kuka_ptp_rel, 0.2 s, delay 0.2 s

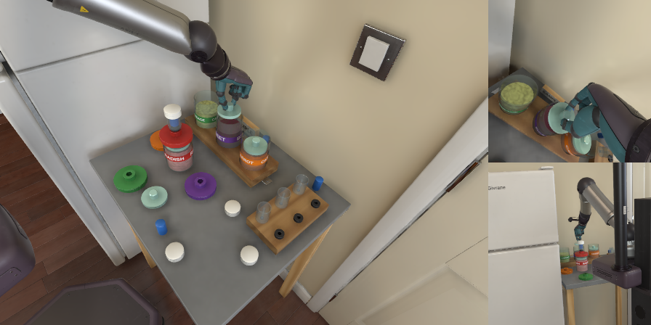R joints -14 47 -39 83 59 29 -43, 685 -104 175, -1 0 -100, 99 -16 -1, 9, tips 15 29 124, 16 60 125, 7 45 63, -10 43 56, -22 42 51. Torso joints 702. Camera 171 -468 630, 58 34 -74, 57 -82 7

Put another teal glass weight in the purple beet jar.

PTP_REL {A1 0.01, A2 0.04, A3 0.00, A4 -0.05, A5 -0.01, A6 0.02, A7 0.03}
GRIP(0.0)
